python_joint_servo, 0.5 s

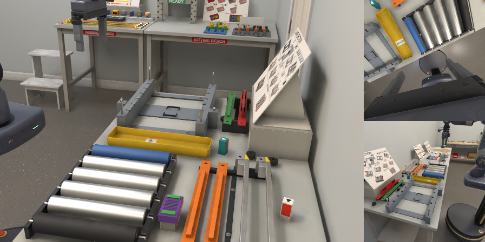R joints -8 14 72 0 93 8, 454 52 404, 0 0 -100, 0 -100 0, 110. Torso joints 570. Base. Camera 1069 -898 666, -30 86 -42, 94 34 3
arm.servo_j([-0.132, 0.252, 1.257, 0.000, 1.632, 0.132])
arm.gripper.move(0.110)
torso.move(0.570)
base.move(0.000, 0.000, 0.000)

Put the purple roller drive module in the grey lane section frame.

arm.servo_j([-0.132, 0.252, 1.256, -0.001, 1.634, 0.132])
base.move(0.127, 0.029, 0.122)
